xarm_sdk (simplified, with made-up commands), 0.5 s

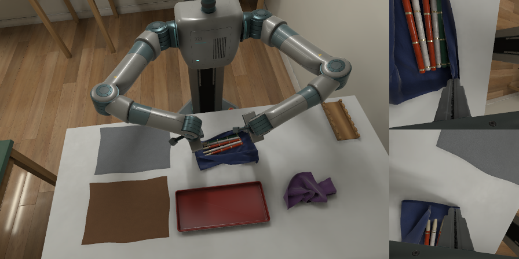R 534 -138 914, -21 0 -98, -96 -21 20, 2. L 477 123 903, -46 0 -89, -87 -21 45, 2. Base. Camera 1057 -133 1934, -51 1 -86, 11 99 -6
right.set_servo_cartesian([533.9, -138.2, 914.0, 168.2, 2.5, -78.2])
right.set_gripper_position(11)
left.set_servo_cartesian([477.0, 122.6, 903.3, 153.1, 5.3, -79.2])
left.set_gripper_position(14)
base.move(0.0, 0.0, 0.0)

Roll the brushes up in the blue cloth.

right.set_servo_cartesian([553.4, -134.9, 898.8, 161.5, 3.9, -78.6])
right.set_gripper_position(0)
left.set_servo_cartesian([489.7, 124.5, 896.7, 142.3, 7.3, -80.5])
left.set_gripper_position(0)
